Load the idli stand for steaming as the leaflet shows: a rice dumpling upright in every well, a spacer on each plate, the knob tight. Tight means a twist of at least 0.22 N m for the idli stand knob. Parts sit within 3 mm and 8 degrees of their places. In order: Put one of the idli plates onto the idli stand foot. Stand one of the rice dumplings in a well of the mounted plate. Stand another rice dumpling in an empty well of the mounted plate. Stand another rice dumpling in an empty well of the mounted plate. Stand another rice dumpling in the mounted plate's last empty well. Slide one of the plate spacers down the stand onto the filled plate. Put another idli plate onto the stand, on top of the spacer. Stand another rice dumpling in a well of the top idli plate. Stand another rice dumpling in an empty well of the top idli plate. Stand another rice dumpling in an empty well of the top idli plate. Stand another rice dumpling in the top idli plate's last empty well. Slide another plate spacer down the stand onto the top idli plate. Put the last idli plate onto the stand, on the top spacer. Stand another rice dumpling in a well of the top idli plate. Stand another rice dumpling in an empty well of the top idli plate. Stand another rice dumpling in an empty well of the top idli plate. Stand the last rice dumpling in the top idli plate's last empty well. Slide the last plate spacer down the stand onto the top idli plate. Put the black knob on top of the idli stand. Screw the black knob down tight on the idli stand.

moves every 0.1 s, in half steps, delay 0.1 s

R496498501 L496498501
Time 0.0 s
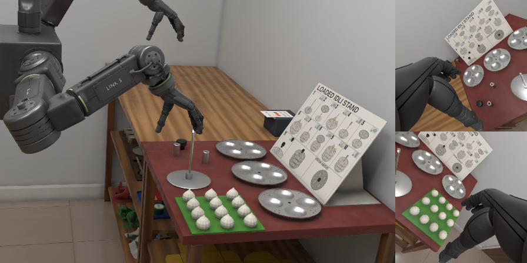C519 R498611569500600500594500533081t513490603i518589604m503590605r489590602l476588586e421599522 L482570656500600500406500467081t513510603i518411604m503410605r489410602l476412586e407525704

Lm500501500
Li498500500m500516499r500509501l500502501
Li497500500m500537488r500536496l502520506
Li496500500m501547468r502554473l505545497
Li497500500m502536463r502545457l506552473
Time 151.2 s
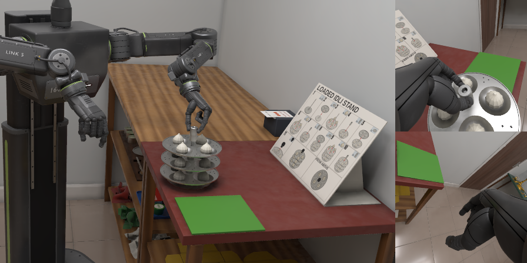C519 R446623568500600500587500450028t513511604i512567605m505537562r492534556l482533550e350570571 L510634632482588456408500539009t514477604i513446605m505463553r492464547l482465543e514586734

hold
hold
hold
Lt500491498i501508498
L498500501t500497499i500503499
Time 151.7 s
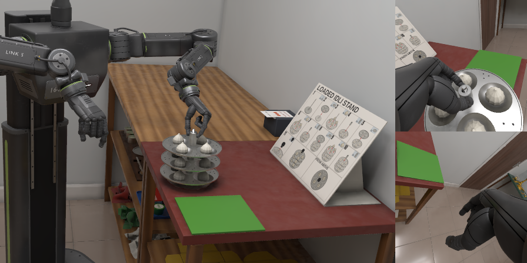C519 R445623568500600500587500450028t513511604i512567605m505537562r492534556l482533550e350570571 L510636632482588456408500539009t514477604i513446605m505463553r492464547l482465543e514586734

Lt500501500i500499500
Lt500501500i500499500
L499498502t500502500i500498500
L499494504t500502500i500498500
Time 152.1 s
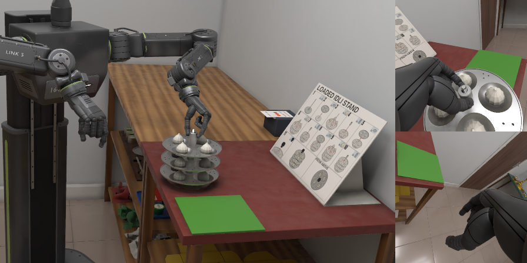C519 R445623568500600500587500450028t513511604i512567605m505537562r492534556l482533550e350570571 L510636632482588456408500539012t513478604i513444605m505463553r492464547l482465543e514586734

L500488506t500506500i500494500m500500501r500501501l500500501
R499498502 L501480512t500508500i500492500m500501505l501502502
L506468521i500493500m500502506r500502505l500502504
L508458527502502499500m500501506r500501503l500501503
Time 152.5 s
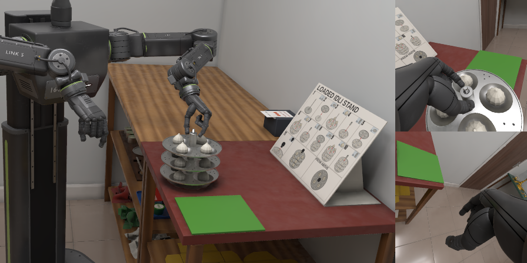C519 R445623568500600500587500450028t513511604i512567605m505537562r492534556l482533550e350570571 L510634633482588456408500538021t513485604i513438605m505464556r492465548l482466544e513586736

L507462525507512494500i500498500m500500505r500501506l500500502
L505470515513524488500t500501500l500499503
L504480507518532484500t499500500m500499502r500500504
L503484503522536481500
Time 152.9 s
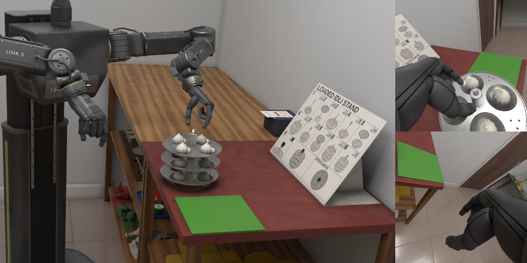C519 R445623568500600500587500450028t513511604i512567605m505537562r492534556l482533550e350570571 L512629636482590460410502543025t513487604i513435605m505464561r492466554l482467547e512584739

R500498500 L501484502522536481500r500500501l500500501
L501484502522538481500l501501501
L498484499522538481500e501476481
R499498502499502498500 L499484496521538479500
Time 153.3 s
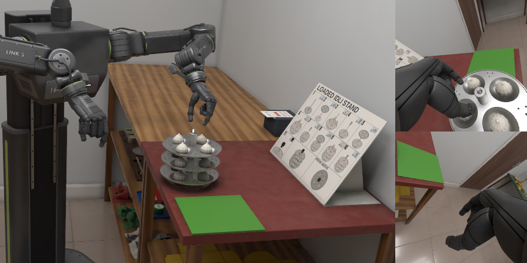C519 R446623568500600500587500450028t513511604i512567605m505537562r492534556l482533550e350570571 L512626637486596477423504564025t512487604i513435605m505463562r492466556l482467550e512581738

L498486492521536479500
L499488490522536481500
L499486488522536481500
L499488490522536481500
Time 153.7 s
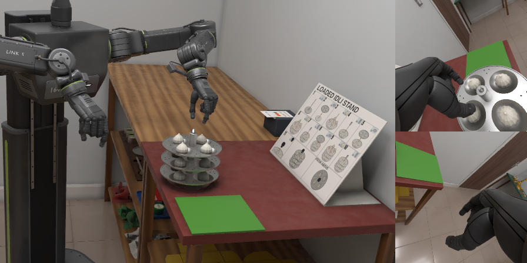C519 R446623568500600500586500450028t513511604i512567605m505537562r492534556l482533550e350570571 L513624636492599490437503577025t512487604i513435605m505463562r492466556l482467550e512578735

L498490494515526487500
hold
hold
hold
